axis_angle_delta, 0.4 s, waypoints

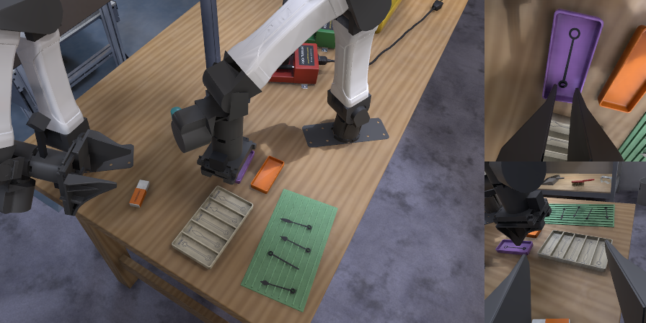R 213 -192 161, 27 94 -22, 96 -26 7, 75. L 144 24 35, 5 -2 -100, 52 85 1, 17. Camera 646 -42 708, -60 9 -79, 15 99 1

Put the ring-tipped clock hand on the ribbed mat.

right position: 0.0 0.0 0.0
left position: 0.3 -0.8 -1.2; rotation: -0.93 -0.36 0.00 0.9; gripper: 1.8
